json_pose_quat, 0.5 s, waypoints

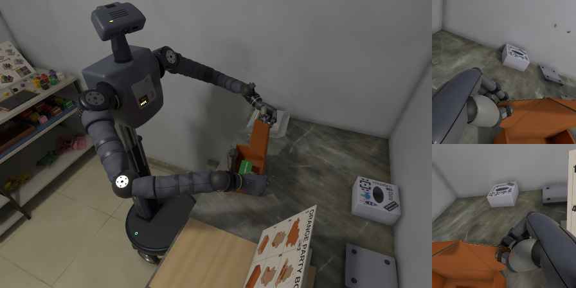R 695 -73 1096, -3 80 -60, 100 3 0, 0, tips 15 40 124, 17 52 126, 7 43 71, -10 40 63, -21 39 57. L 623 251 1095, 33 -80 -50, -93 -38 -1, 0, tips 17 -41 124, 20 -53 126, 6 -44 70, -10 -40 62, -21 -39 56. Base. Camera 858 -744 1875, -35 66 -67, 90 44 -3
{"right": {"position": [0.695, -0.073, 1.096], "rotation": [0.323, -0.622, -0.642, -0.311], "gripper": 0.000, "thumb": [0.015, 0.040, 0.124], "index": [0.017, 0.052, 0.126], "middle": [0.007, 0.043, 0.071], "ring": [-0.010, 0.040, 0.063], "little": [-0.021, 0.039, 0.057]}, "left": {"position": [0.623, 0.251, 1.095], "rotation": [0.276, 0.718, -0.485, 0.415], "gripper": 0.000, "thumb": [0.017, -0.041, 0.124], "index": [0.020, -0.053, 0.126], "middle": [0.006, -0.044, 0.070], "ring": [-0.010, -0.040, 0.062], "little": [-0.021, -0.039, 0.056]}, "base": [0.000, 0.000, 0.000]}

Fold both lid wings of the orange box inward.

{"right": {"position": [0.676, -0.070, 1.095], "rotation": [0.275, -0.715, -0.515, -0.385], "thumb": [0.017, 0.055, 0.118], "index": [0.019, 0.037, 0.119], "middle": [0.007, 0.043, 0.067], "ring": [-0.010, 0.040, 0.059], "little": [-0.021, 0.040, 0.053]}, "left": {"position": [0.609, 0.241, 1.096], "rotation": [0.203, 0.787, -0.343, 0.471], "thumb": [0.017, -0.058, 0.117], "index": [0.020, -0.035, 0.118], "middle": [0.006, -0.044, 0.064], "ring": [-0.010, -0.040, 0.058], "little": [-0.021, -0.041, 0.052]}}
